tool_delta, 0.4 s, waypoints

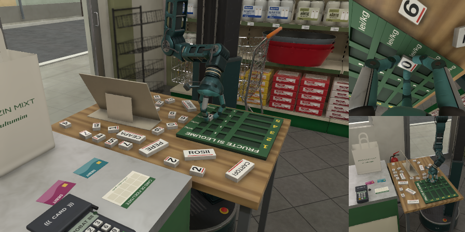R 140 470 1024, 0 100 -1, 47 0 88, 32, tips 0 -26 152, 20 12 152, -21 12 152. Base. Camera 500, 0 42 91, 100 0 0

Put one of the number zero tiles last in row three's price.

R500500499500500501499t500500501i500500501 B500500500
